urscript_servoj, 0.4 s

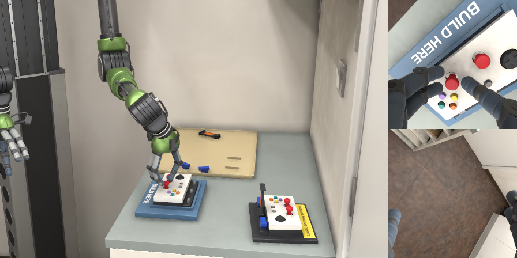R joints 0 -35 130 0 -99 0, 310 -222 1003, 58 0 -82, 82 0 58, 126, tips 0 -75 146, 12 74 147, -12 74 147. L joints -17 7 79 -37 -96 -77, 487 160 911, 0 -4 -100, 5 100 -4, 21, tips 0 20 145, 12 -18 147, -12 -19 147. Torso joints 823. Base. Camera 1600 -653 1534, -73 61 -32, 64 77 0
servoj([-0.0021, -0.6180, 2.2658, -0.0018, -1.7291, 0.0061]) # right
rq_move(0) # right
set_thumb([0.000, -0.075, 0.146]) # right
set_index([0.012, 0.074, 0.147]) # right
set_middle([-0.012, 0.074, 0.147]) # right
servoj([-0.2955, 0.1208, 1.3839, -0.6411, -1.6679, -1.3374]) # left
rq_move(213) # left
set_thumb([0.000, 0.020, 0.145]) # left
set_index([0.012, -0.018, 0.147]) # left
set_middle([-0.012, -0.019, 0.147]) # left
set_torso([0.823])
set_base([0.000, 0.000, 0.0000])

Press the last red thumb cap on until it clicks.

servoj([-0.4087, 0.1792, 1.3092, -0.7718, -1.7676, -1.2625]) # left
set_thumb([0.000, 0.019, 0.145]) # left
set_index([0.012, -0.018, 0.146]) # left
